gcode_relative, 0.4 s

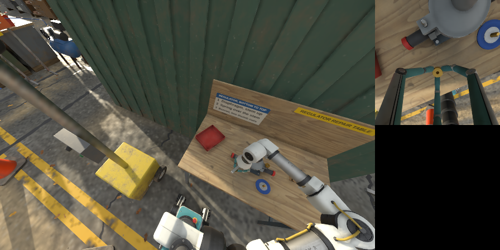R 471 -167 78, 1 0 -100, -87 -49 0, 21, tips 0 -17 198, 15 8 199, -15 8 198. Base. Camera 117 22 946, 52 25 -82, 42 -91 -1

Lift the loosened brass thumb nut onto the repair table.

G91 G1 X-11.4 Y3.9 Z-47.1 A-0.2 B0.3 C-17.6 S6.4
M100 (thumb) 0.0 -1.3 0.6
M100 (index) 1.9 1.1 1.0
M100 (middle) -1.5 0.9 1.0
